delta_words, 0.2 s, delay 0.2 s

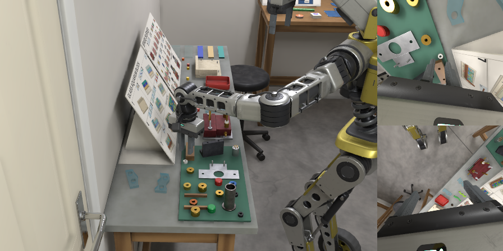R 348 526 1572, 0 100 0, -62 0 -78, 110. L 1 825 1194, 1 100 1, -83 0 56, 25. Camera 889, 1 52 85, 100 -1 0

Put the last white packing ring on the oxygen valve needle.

R right 0 L left 2 down 17 near 2 cw 1
